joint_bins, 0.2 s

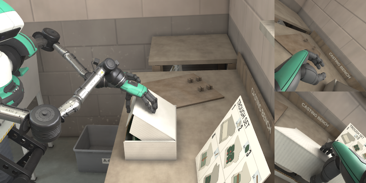R joints 81 12 -70 85 33 -86 64, 603 42 157, 8 0 -100, 100 0 8, 86, tips 15 -3 124, 21 98 125, 4 98 125, -12 97 122, -27 95 107. L joints 66 83 -91 121 144 50 24, 556 313 147, 84 -53 -14, -53 -85 1, 17, tips 15 -31 125, 24 -63 125, 6 -63 126, -10 -40 65, -21 -39 57. Torso joints 230. Base. Camera 741 -1213 832, -11 90 -43, 99 9 -6

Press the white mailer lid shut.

126 130 126 132 123 130 132 191 129 129 128 128 127 128 128 128 128 128 128 128 128 128 128 128 136 130 129 127 121 131 43 128 128 128 128 128 128 128 128 128 128 128 128 127 128 129 128 128 128 128
